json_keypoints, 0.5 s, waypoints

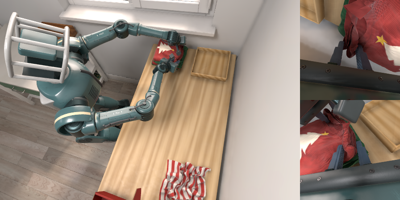R 631 134 97, 67 54 -52, 62 -79 -3, 30. L 705 251 105, 39 39 -84, -88 43 -20, 30. Base. Camera 402 -562 1045, -1 45 -89, 95 -26 -14
{"right": {"points": [550.6, 69.5, 158.6, 615.1, 153.9, 97.4, 646.0, 114.5, 96.1]}, "left": {"points": [658.6, 203.9, 204.9, 683.2, 261.5, 99.6, 726.7, 240.0, 109.6]}, "base": [0.0, 0.0, 0.000]}

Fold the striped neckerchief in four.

{"right": {"points": [604.0, 40.2, 174.6, 669.5, 120.0, 108.0, 701.8, 78.1, 110.7]}, "left": {"points": [684.1, 185.3, 209.3, 733.6, 220.4, 102.5, 774.1, 196.8, 126.5]}, "base": [0.1, 0.1, 0.000]}
